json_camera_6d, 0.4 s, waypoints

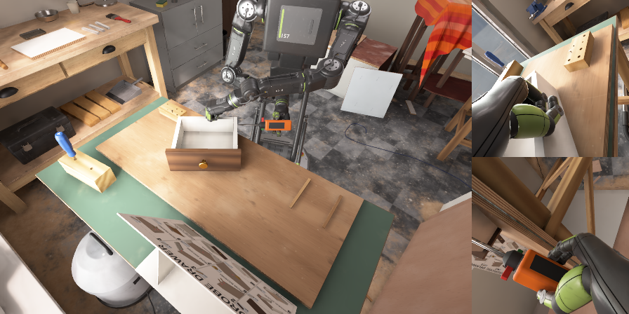R 171 -135 1080, -19 31 -93, 0 95 32, 36, tips 13 22 124, 22 72 125, 4 72 125, -10 43 56, -22 42 51. L -99 -149 1075, -26 66 70, 96 20 17, 0, tips 35 -65 102, 21 -42 64, 5 -41 65, -10 -37 59, -22 -37 54. Base. Camera 1594, 1 -67 -74
{"right": {"position": [0.171, -0.135, 1.080], "rotation": [-0.982, -0.057, 0.181, 0.004, 0.948, 0.319], "gripper": 0.036, "thumb": [0.013, 0.022, 0.124], "index": [0.022, 0.072, 0.125], "middle": [0.004, 0.072, 0.125], "ring": [-0.010, 0.043, 0.056], "little": [-0.022, 0.042, 0.051]}, "left": {"position": [-0.099, -0.149, 1.075], "rotation": [0.023, -0.726, 0.688, 0.965, 0.196, 0.175], "gripper": 0.000, "thumb": [0.035, -0.065, 0.102], "index": [0.021, -0.042, 0.064], "middle": [0.005, -0.041, 0.065], "ring": [-0.010, -0.037, 0.059], "little": [-0.022, -0.037, 0.054]}, "base": [0.000, 0.000, 0.000]}

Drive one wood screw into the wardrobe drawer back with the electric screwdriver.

{"right": {"position": [0.168, -0.135, 1.080], "rotation": [-0.981, -0.066, 0.183, -0.005, 0.950, 0.313], "gripper": 0.020, "thumb": [0.021, 0.064, 0.105], "index": [0.021, 0.051, 0.120], "middle": [0.005, 0.049, 0.116], "ring": [-0.010, 0.042, 0.057], "little": [-0.021, 0.042, 0.051]}, "left": {"position": [-0.093, -0.133, 1.091], "rotation": [0.013, -0.736, 0.676, 0.974, 0.163, 0.159], "gripper": 0.000, "thumb": [0.034, -0.066, 0.102], "index": [0.021, -0.042, 0.064], "middle": [0.005, -0.040, 0.063], "ring": [-0.010, -0.037, 0.058], "little": [-0.022, -0.037, 0.054]}, "base": [0.000, 0.000, 0.000]}
